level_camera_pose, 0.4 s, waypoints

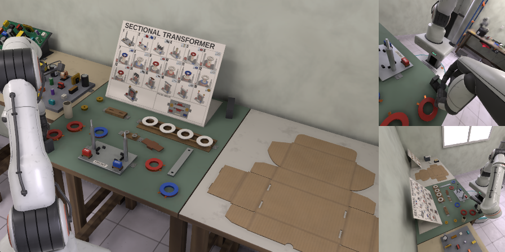R -436 876 1091, 20 98 -4, -11 -2 -99, 6, tips 24 46 153, 25 84 155, 9 62 99, -14 57 89, -30 57 80. Base. Camera 899, 3 58 81, 100 -5 0
R391719523520598496489498401006t500500500i500500500m500500500r500500500l500500500 B500500500

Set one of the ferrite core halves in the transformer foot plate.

R391718523520598496489498401000t501512496i502488495m500500493r500501493l500502495
